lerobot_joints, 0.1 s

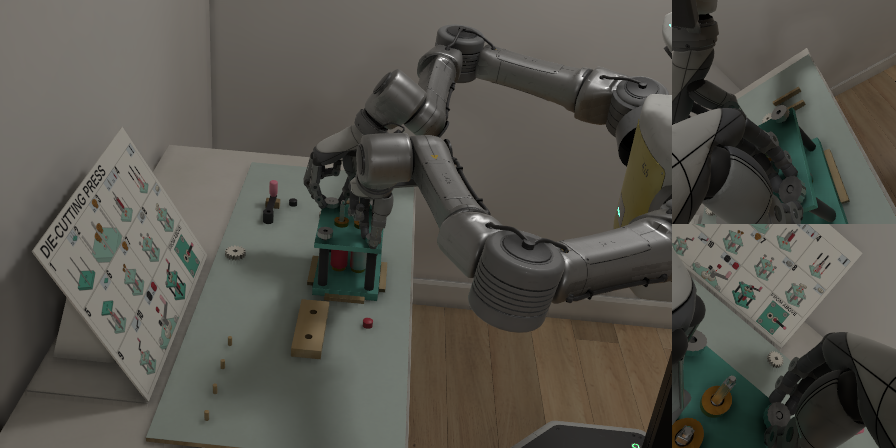R joints 85 47 -73 114 57 -80 81, 666 -43 140, -1 1 -100, 99 12 -1, 20, tips 16 33 135, 26 69 136, 6 69 136, -11 44 66. L joints 82 61 -68 118 99 -55 -3, 584 77 139, 0 1 -100, -23 97 1, 20, tips 16 -33 133, 26 -71 136, 6 -66 135, -11 -44 68. Torso joints 586. Base. Camera 561 1414 958, 6 -86 -51, -99 -10 5
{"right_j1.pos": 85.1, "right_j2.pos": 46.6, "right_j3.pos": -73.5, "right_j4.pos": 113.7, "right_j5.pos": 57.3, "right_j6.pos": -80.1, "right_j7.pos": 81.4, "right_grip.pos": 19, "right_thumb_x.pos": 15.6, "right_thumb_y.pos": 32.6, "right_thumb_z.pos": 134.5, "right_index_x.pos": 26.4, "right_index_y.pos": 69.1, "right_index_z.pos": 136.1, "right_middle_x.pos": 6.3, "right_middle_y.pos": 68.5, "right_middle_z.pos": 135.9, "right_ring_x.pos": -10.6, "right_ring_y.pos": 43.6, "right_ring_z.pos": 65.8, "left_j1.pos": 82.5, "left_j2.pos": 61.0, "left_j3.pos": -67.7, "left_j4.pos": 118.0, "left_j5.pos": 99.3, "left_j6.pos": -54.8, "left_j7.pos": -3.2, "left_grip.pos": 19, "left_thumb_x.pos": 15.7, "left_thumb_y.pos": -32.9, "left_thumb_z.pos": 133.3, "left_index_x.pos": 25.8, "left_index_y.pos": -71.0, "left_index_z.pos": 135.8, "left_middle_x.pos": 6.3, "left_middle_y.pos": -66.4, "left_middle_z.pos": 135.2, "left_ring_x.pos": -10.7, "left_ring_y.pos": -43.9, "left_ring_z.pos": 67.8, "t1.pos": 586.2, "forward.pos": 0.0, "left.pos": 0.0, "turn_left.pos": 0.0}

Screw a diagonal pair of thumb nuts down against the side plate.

{"right_j1.pos": 86.0, "right_j2.pos": 44.4, "right_j3.pos": -73.9, "right_j4.pos": 113.5, "right_j5.pos": 56.3, "right_j6.pos": -86.9, "right_j7.pos": 90.2, "right_grip.pos": 20, "right_thumb_x.pos": 15.6, "right_thumb_y.pos": 33.0, "right_thumb_z.pos": 133.4, "right_index_x.pos": 26.0, "right_index_y.pos": 69.9, "right_index_z.pos": 136.0, "right_middle_x.pos": 6.3, "right_middle_y.pos": 69.5, "right_middle_z.pos": 134.9, "right_ring_x.pos": -10.6, "right_ring_y.pos": 43.6, "right_ring_z.pos": 67.2, "left_j1.pos": 81.4, "left_j2.pos": 59.6, "left_j3.pos": -64.8, "left_j4.pos": 114.7, "left_j5.pos": 106.7, "left_j6.pos": -58.2, "left_j7.pos": -15.9, "left_grip.pos": 20, "left_thumb_x.pos": 15.7, "left_thumb_y.pos": -30.9, "left_thumb_z.pos": 133.3, "left_index_x.pos": 26.5, "left_index_y.pos": -70.5, "left_index_z.pos": 135.7, "left_middle_x.pos": 6.4, "left_middle_y.pos": -67.1, "left_middle_z.pos": 135.1, "left_ring_x.pos": -10.7, "left_ring_y.pos": -43.9, "left_ring_z.pos": 69.1, "t1.pos": 586.0, "forward.pos": 0.0, "left.pos": 0.0, "turn_left.pos": 0.0}
